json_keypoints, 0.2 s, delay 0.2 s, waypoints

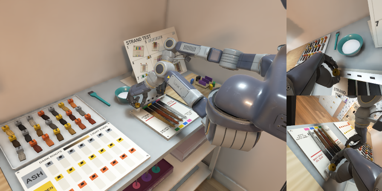R 583 -154 58, 0 -1 -100, -31 95 -1, 21, tips 15 28 125, 24 65 126, 6 64 125, -10 40 66, -21 39 60. L 583 26 60, 0 0 -100, -83 -55 0, 21, tips 15 -28 125, 24 -64 126, 6 -65 125, -10 -40 66, -21 -39 60. Base. Camera -43 627 692, 58 -59 -56, -70 -72 3
{"right": {"points": [583.1, -152.8, 178.4, 589.3, -173.1, 58.5, 576.4, -134.1, 58.3], "thumb": [14.9, 28.4, 124.9], "index": [24.4, 64.7, 126.0], "middle": [6.3, 64.1, 125.2], "ring": [-9.6, 39.9, 65.9], "little": [-21.4, 39.3, 59.6]}, "left": {"points": [583.0, 25.8, 179.7, 565.8, 14.5, 59.7, 600.4, 37.4, 59.7], "thumb": [15.4, -27.9, 124.7], "index": [23.9, -64.0, 125.5], "middle": [6.0, -64.7, 125.3], "ring": [-9.8, -40.0, 65.9], "little": [-21.1, -38.9, 59.6]}, "base": [0.0, 0.0, 0.000]}

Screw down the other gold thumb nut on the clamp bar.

{"right": {"points": [583.2, -151.9, 178.3, 586.9, -165.3, 58.4, 579.0, -141.1, 58.2], "thumb": [15.4, 30.9, 124.6], "index": [24.2, 61.7, 125.8], "middle": [6.3, 60.9, 125.1], "ring": [-9.6, 39.9, 66.1], "little": [-21.3, 38.6, 58.9]}, "left": {"points": [582.9, 25.0, 178.8, 567.1, 14.7, 58.8, 598.8, 35.7, 58.8], "thumb": [15.2, -27.7, 124.4], "index": [23.9, -58.1, 125.6], "middle": [6.1, -64.3, 125.3], "ring": [-9.9, -40.0, 65.5], "little": [-20.9, -38.8, 59.7]}, "base": [-0.6, 0.3, 0.000]}
